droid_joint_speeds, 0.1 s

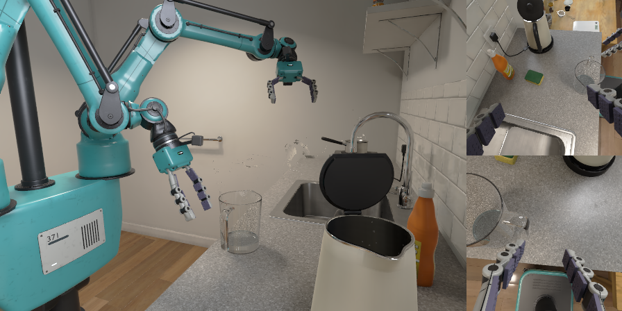R joints -50 26 157 -23 73 59, 400 112 154, 47 -2 -88, -9 -100 -2, 60. L joints 43 36 99 41 103 -105, 561 454 406, 27 -63 -73, -92 -39 0, 116. Torso joints 325. Camera 745 -453 398, -39 90 -18, 92 40 -2

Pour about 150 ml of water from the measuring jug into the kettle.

done
